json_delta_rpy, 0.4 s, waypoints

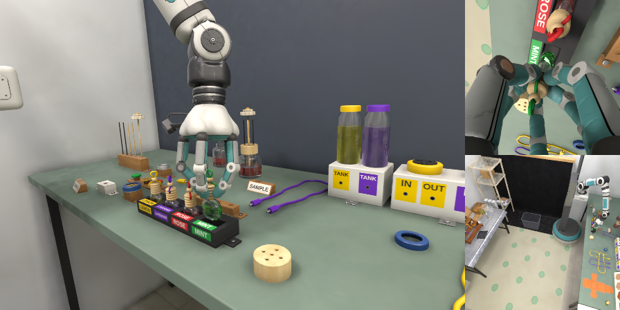R 356 -406 90, -18 -10 -98, 75 -66 -7, 19, tips 0 -15 145, 12 0 143, 1 16 144, -18 10 146, -17 -11 147. Base. Camera 50 -743 249, 72 66 -21, 66 -75 -5

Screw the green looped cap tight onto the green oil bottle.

{"arm": {"position": {"x": 0.6, "y": -0.3, "z": -11.8}, "rotation": {"roll": 0.3, "pitch": 0.7, "yaw": 1.0}, "grip": 0.02, "thumb": {"thumb_x": 2.0, "thumb_y": 8.0, "thumb_z": -4.6}, "index": {"index_x": -11.9, "index_y": 1.2, "index_z": -7.0}, "middle": {"middle_x": -4.5, "middle_y": -10.7, "middle_z": -6.9}, "ring": {"ring_x": 11.3, "ring_y": -9.8, "ring_z": -7.0}, "little": {"little_x": 12.2, "little_y": 6.0, "little_z": -6.2}}}
